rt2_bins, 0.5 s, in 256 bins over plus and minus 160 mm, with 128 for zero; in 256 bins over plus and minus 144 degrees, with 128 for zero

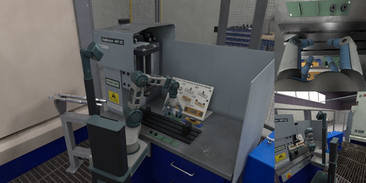R 480 -163 131, 0 0 -100, 87 50 0, 66, tips 0 -40 158, 43 0 158, 0 45 158, -48 0 158. Base. Camera -967 -645 1034, 80 43 -42, 46 -89 -4

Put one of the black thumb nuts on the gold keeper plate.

0 58 180 108 128 128 129 201 128 136 129 119 128 129 128 119 129 142 128 128 128 128 128
